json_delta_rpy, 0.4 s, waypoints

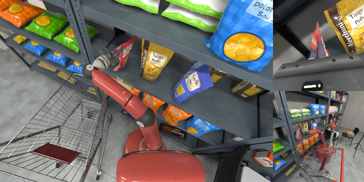R 579 92 1059, 54 -84 -4, -81 -50 -30, 2. Camera 43 245 1594, 42 -24 -87, -33 -94 10

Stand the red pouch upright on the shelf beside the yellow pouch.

{"arm": {"position": {"x": 13.7, "y": 10.4, "z": 15.7}, "rotation": {"roll": -6.7, "pitch": 9.9, "yaw": -1.4}, "grip": 0.14}}
